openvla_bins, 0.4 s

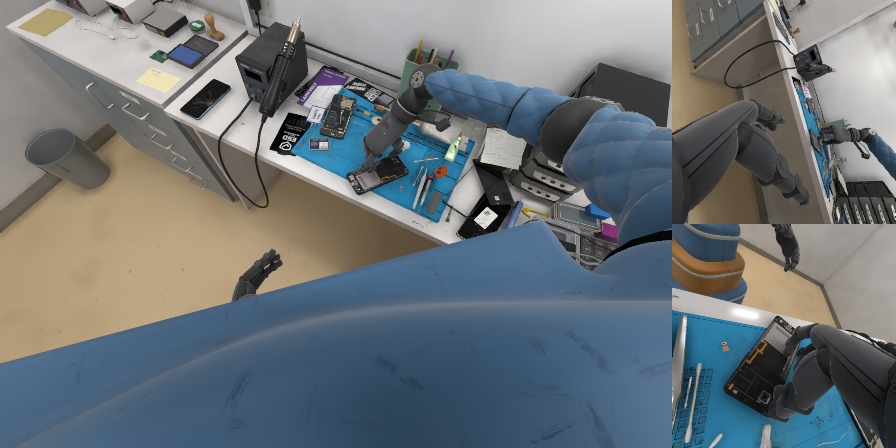R 124 -170 733, 9 36 93, -89 45 -9, 29, tips 17 16 108, 27 78 109, 6 44 75, -13 40 67. L -124 112 587, 87 -47 12, 42 61 -67, 96, tips 17 13 122, 29 -106 123, 6 -107 125, -18 -107 121. Head -15 66. Camera 1370, 0 -40 -92

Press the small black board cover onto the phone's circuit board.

130 131 127 128 128 128 76 128 128 128 128 127 128 128 128 128 128 128 128 128 128 128 128 128 128 255 128 128 128 128 128 128 128 128 128 128 128 128 128 128
